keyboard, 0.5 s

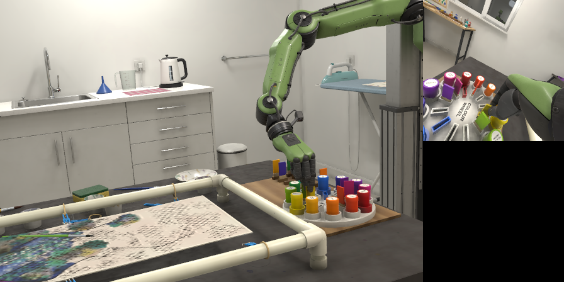R 211 367 1126, 14 99 -6, 31 -10 -94, 0, tips 15 41 125, 16 54 126, 7 45 64, -11 42 56. Base. Camera 450, -2 21 98, 100 7 0

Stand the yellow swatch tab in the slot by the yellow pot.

> f2 e1 j1 thumb 2 10 -7 index 2 -10 -7 middle 0 0 -1 ring 0 1 0
